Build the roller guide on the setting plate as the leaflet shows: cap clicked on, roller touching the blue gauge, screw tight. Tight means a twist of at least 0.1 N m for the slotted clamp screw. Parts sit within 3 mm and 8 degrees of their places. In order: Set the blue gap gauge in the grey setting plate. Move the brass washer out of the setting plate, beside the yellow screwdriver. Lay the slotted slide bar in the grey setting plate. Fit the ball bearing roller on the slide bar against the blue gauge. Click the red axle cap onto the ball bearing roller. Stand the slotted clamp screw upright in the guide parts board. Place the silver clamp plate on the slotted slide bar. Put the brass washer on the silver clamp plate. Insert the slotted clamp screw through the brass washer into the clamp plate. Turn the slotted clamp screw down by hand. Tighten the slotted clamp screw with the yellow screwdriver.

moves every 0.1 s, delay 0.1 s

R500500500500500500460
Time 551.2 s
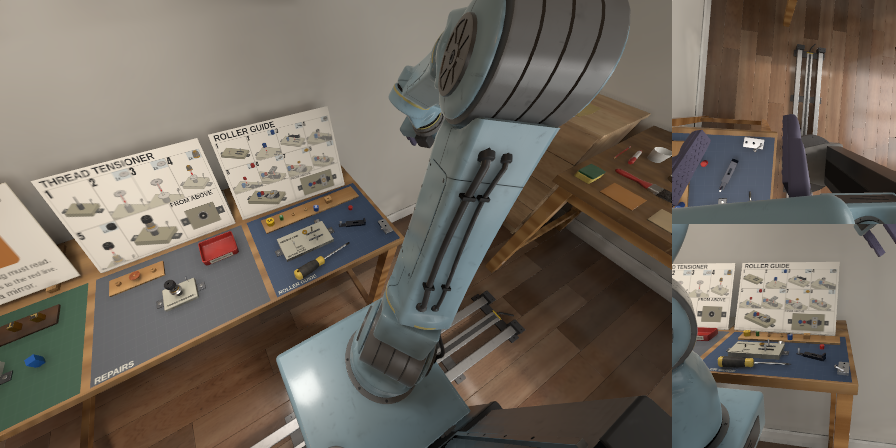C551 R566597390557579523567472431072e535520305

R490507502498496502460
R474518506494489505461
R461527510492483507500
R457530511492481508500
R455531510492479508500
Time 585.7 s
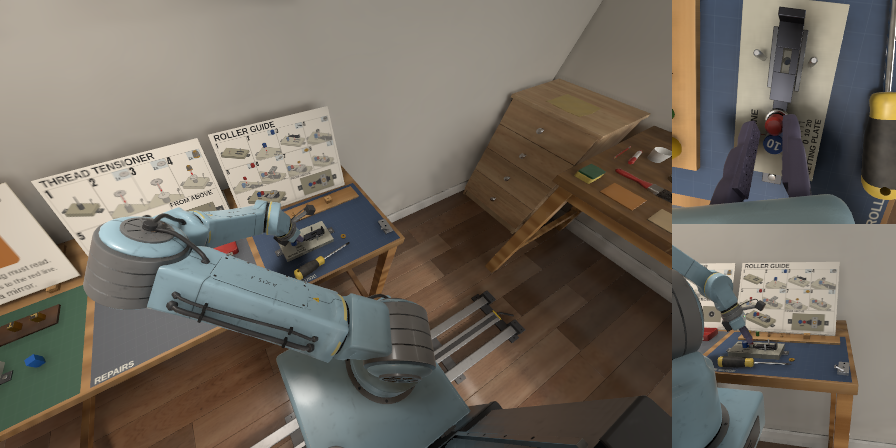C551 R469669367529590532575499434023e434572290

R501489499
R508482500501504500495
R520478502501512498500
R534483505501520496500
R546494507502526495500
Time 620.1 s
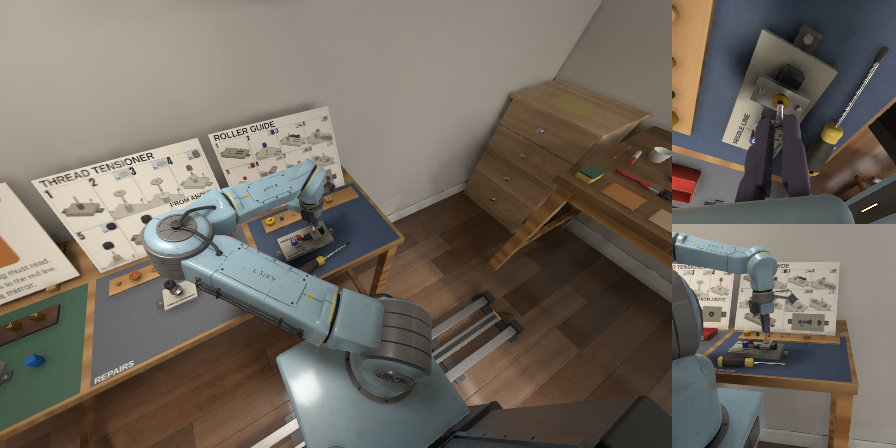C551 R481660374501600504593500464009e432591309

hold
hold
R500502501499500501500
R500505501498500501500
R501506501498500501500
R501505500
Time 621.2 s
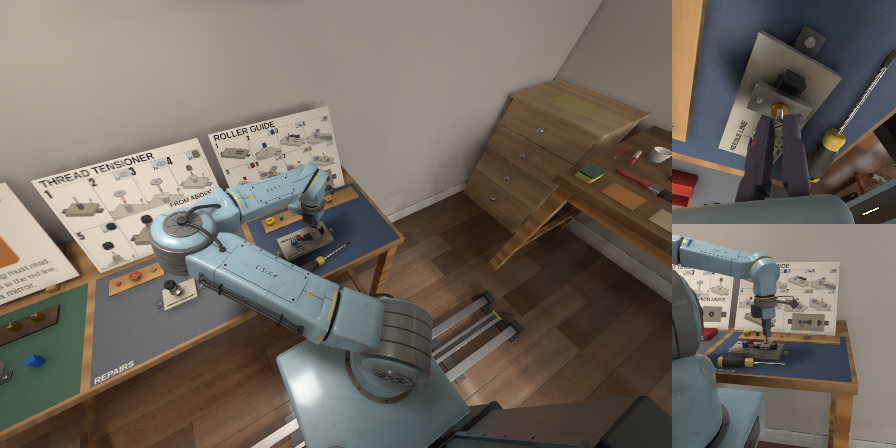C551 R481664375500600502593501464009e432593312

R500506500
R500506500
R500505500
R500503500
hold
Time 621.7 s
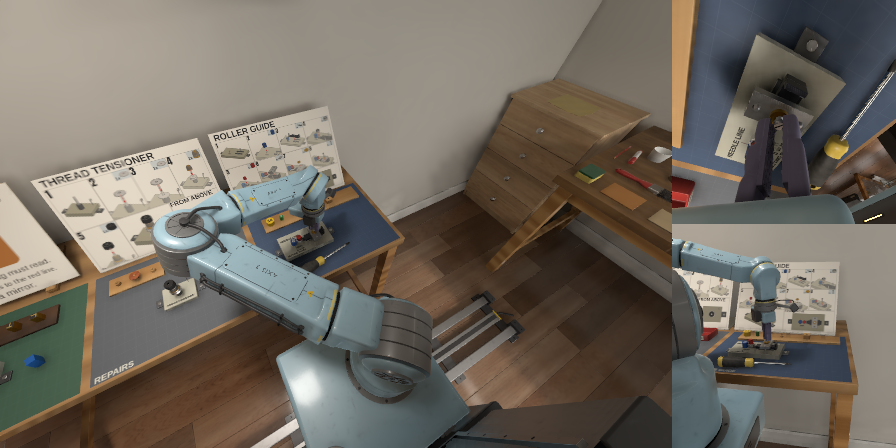C551 R481667375500600502593501464009e432594312

hold
R500500500500500500510
R500500500500500500508
hold
hold
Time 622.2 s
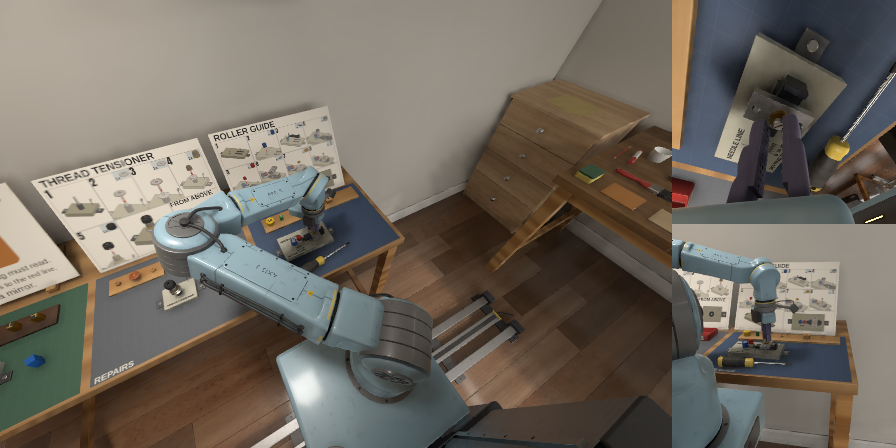C551 R481667375500600502593501464018e432595313

R500500500500499500500e499504500
R500501500499489500500e498507500
R499502499498479499483
R499502499499483499500
hold
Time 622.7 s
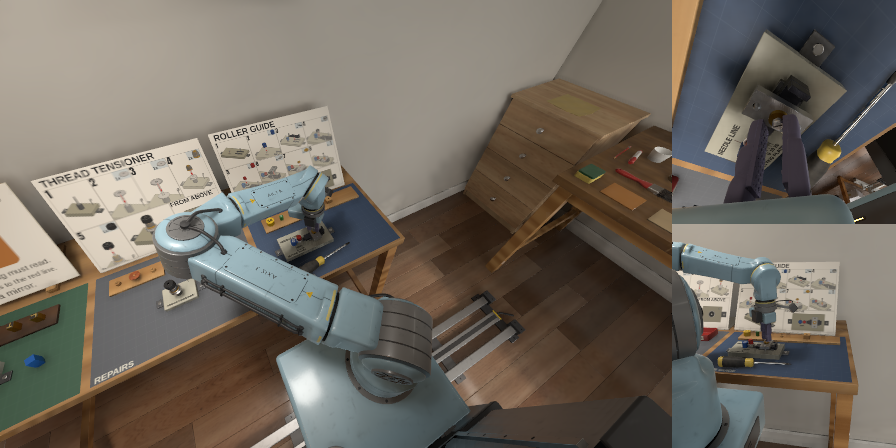C551 R481667375501600501598500479011e431597313

hold
R500502499499503500500
R500502498499521500500e508474504
R500502497499542500500e518448507
R499502497500551501500e518454506
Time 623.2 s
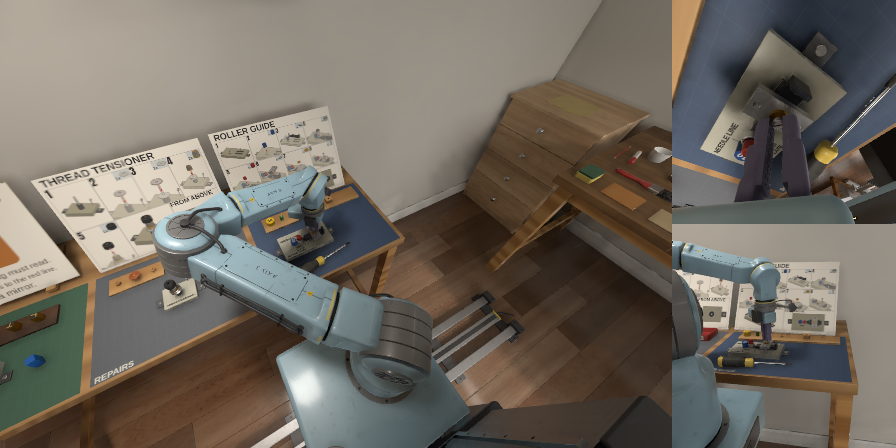C551 R481667375501600501596499472009e433593313

R498502497500550501500
R498502498500549500500
R498502498500550500500e502495500
R498502498500549501500
R498502499500549501500e502496501
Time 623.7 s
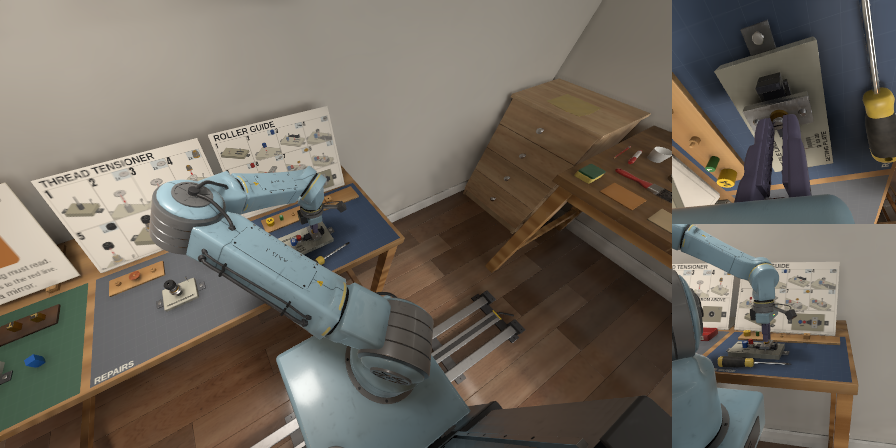C551 R480667374501600500535500406009e438579315

R497502500500549500500
R497502500500549500500e501498500
R498502501500549500500
R498502501500549500500e502497501
R498502502500549500500
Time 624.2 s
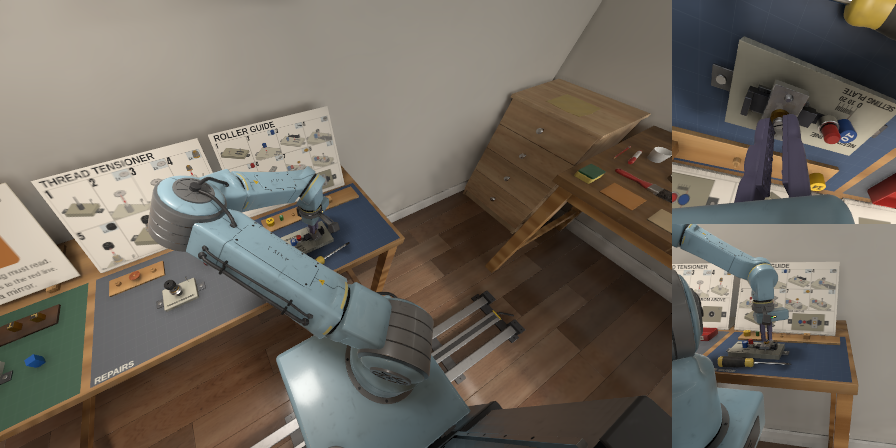C551 R479667374501600500447501415009e439576315

R498502502500549500500e501499502
R499502502501549500500
R499502502501549500500e502499502
R500502503500548501500
R501501503501539501500e500502502
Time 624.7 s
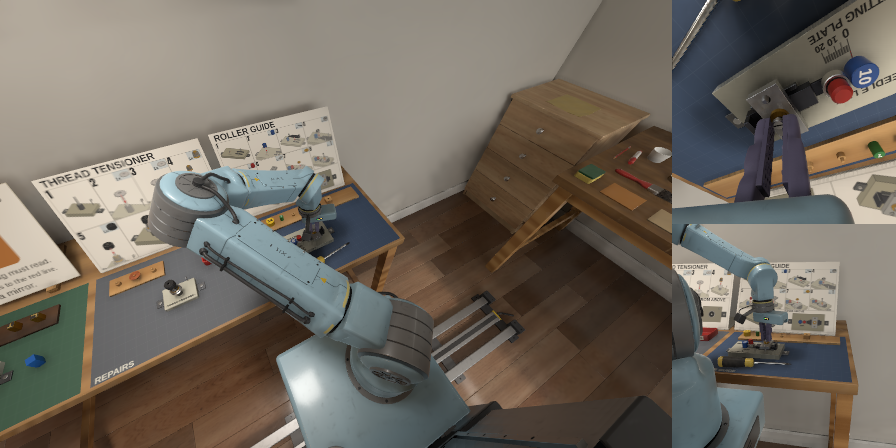C551 R478667375501600501400501490009e440575315

R501501502501520501500
hold
hold
R499501500501480500510e498503498
R498500498501459500508
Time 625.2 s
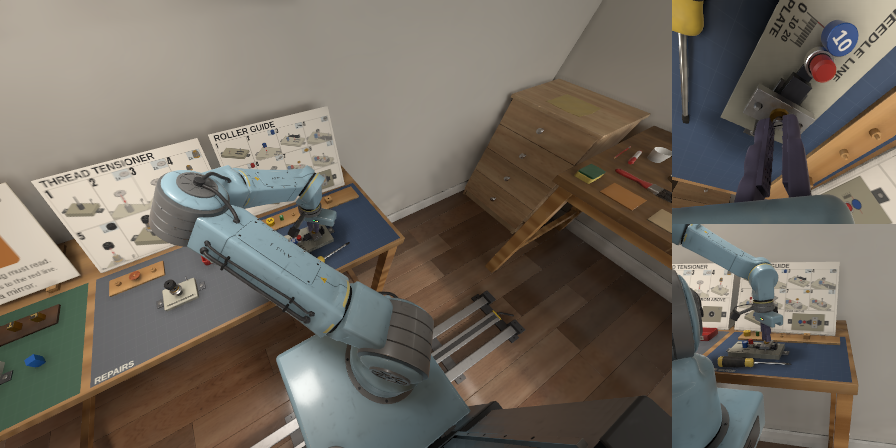C551 R478667375500600501403500525009e441575316

R499500497500452499500e496504496
R500500497500452499500e492511495
R501500497500452499500
R502500497501453499500e495508496
R503500498501452499500
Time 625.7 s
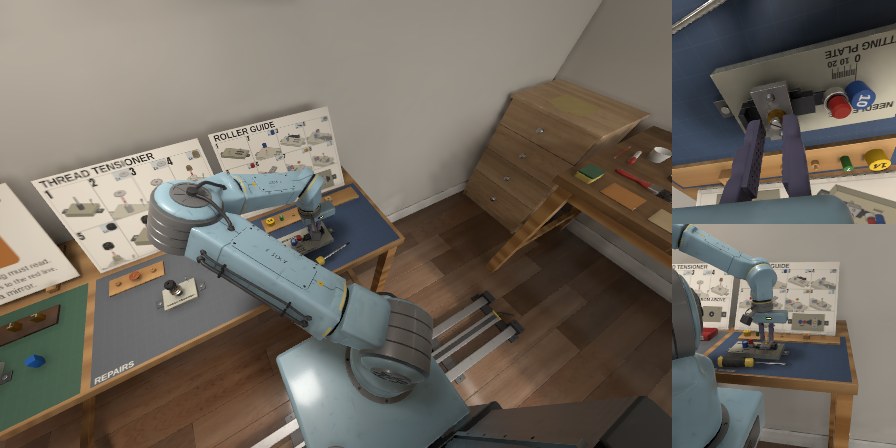C551 R478667374500600501416501445017e438578313

R502501498500453499500e496508498
R503500499500453499500
R503500499500451499500e497508500
R503500500500451499500
R503500501500451499500e497510501
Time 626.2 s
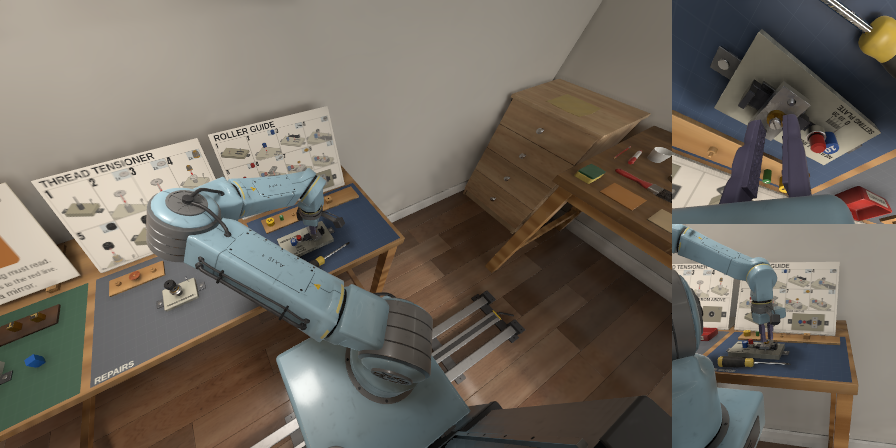C551 R480667373500600502491502400017e436582312

R503500501500450500500
R503500502500451500500e497511502
R503500502500451499500
R502501502500451499500e496512501
R502500503500451499500
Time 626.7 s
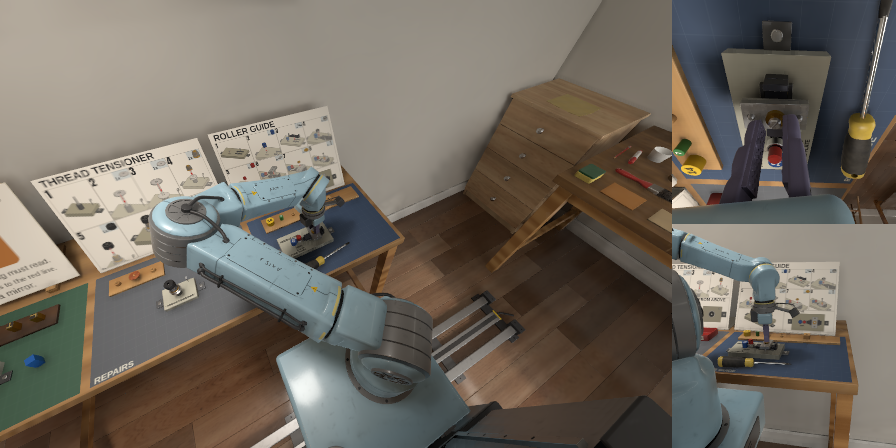C551 R481667373500600502575501434018e434587313

R501500504500450499500e497512502
R500500503500449499500e497514501
R500500503500449499500
R499500503500449499500e497514501
R499500503500449499500
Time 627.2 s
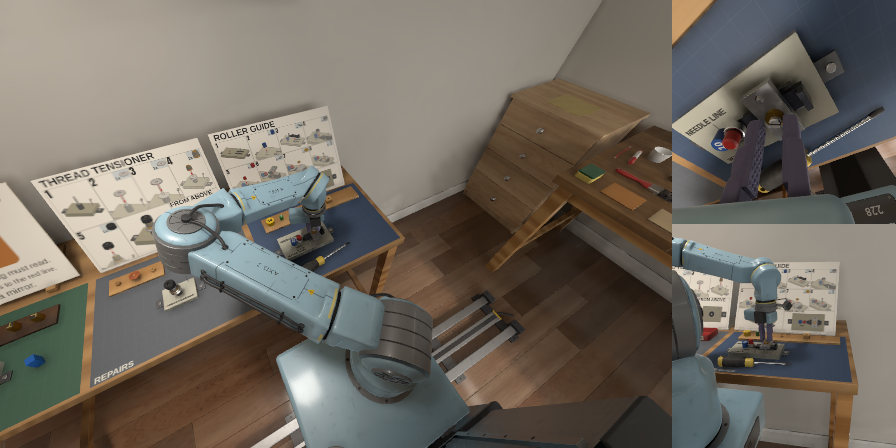C551 R482667375500600502597499523018e433594313

R498501503500448499500e497517501
R497500503500448499500
R497500501500448499500e496516497
R497501499500449499483
R498501498500463499500
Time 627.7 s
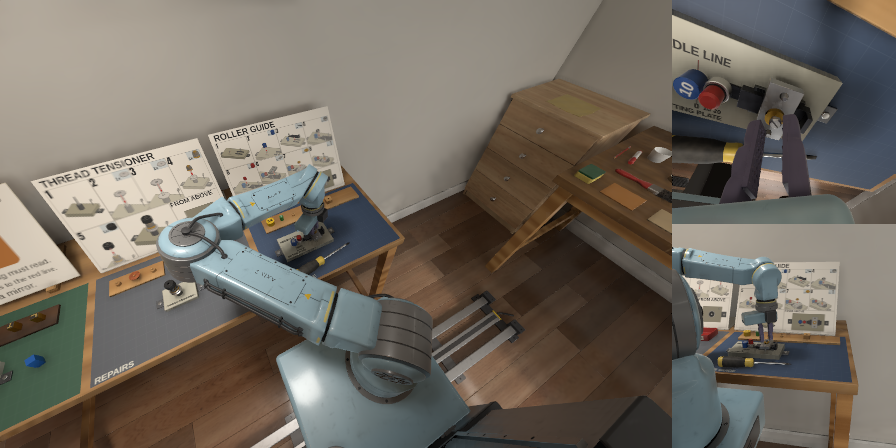C551 R480667376500600502536498593018e431602313

R498500499500485500500
hold
hold
R500500500500516500500e501498501
R501500500500537501500
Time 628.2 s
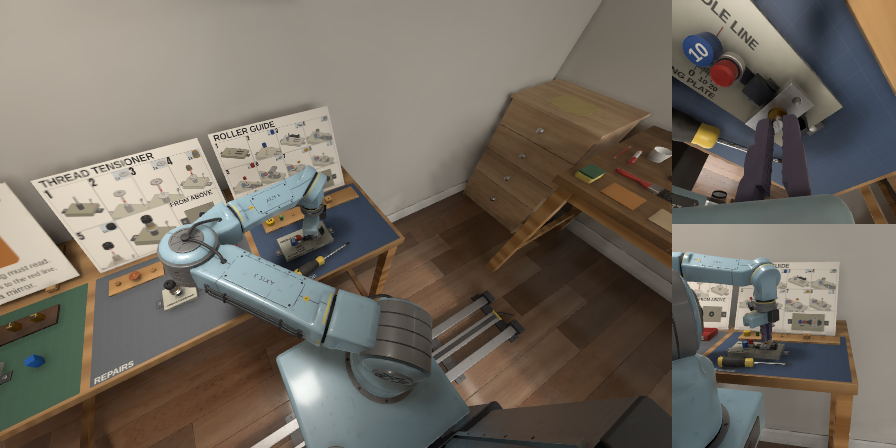C551 R480667376500600502504498600009e430604312

R502500499500551501500e509464505
R502501499500556501500e518440508
R502501498500556502500e526432511
R502501498500553502500e527443512
R501501498500551501500
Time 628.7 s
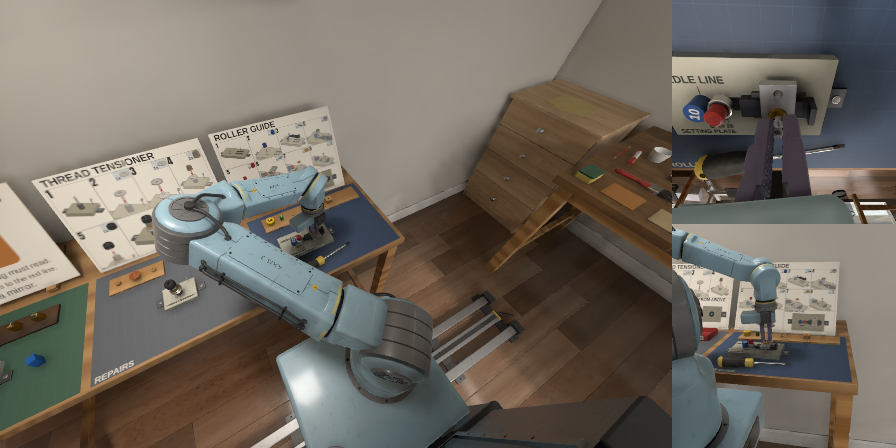C551 R481667376500600502580499560009e437583315

R501501498500551501500
R501501498500551501500
R501501498500550501500e502497500
R501501498500550501500
R500501498500549501500e501498499
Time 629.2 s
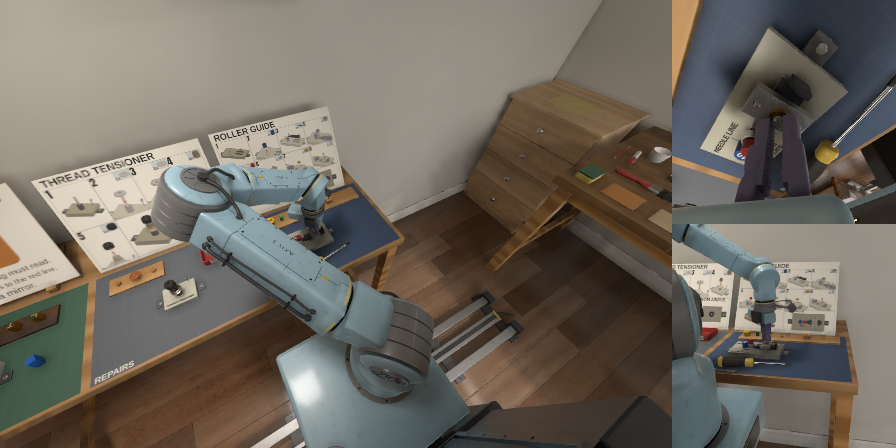C551 R480667374500600501595501469009e442573317

R500501499500549501500
R500501499500549500500e500499499
R500501499500548500500
R500501499500548500500e499499499
R500501499500549501500
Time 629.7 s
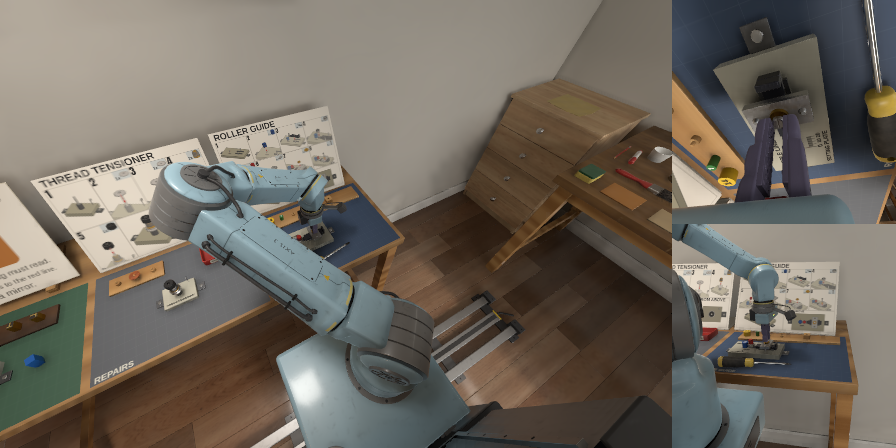C551 R480667374500600502534502406009e443571316

R500501499500548501500e500500500
R500501500500548500500
R500501500499548500500
R500501500499548501500e500501501
R500501500499548500500
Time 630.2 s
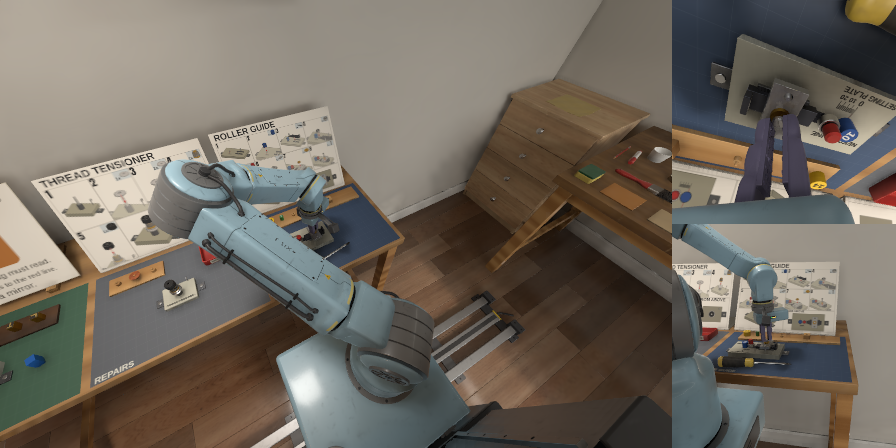C551 R479668374500600502446501416009e444570316

R500501500499549500500
R501501501499548501500e500501502
R501501501499548501500
R501501501499548501500e499502501
R502501500500541501500e497504500
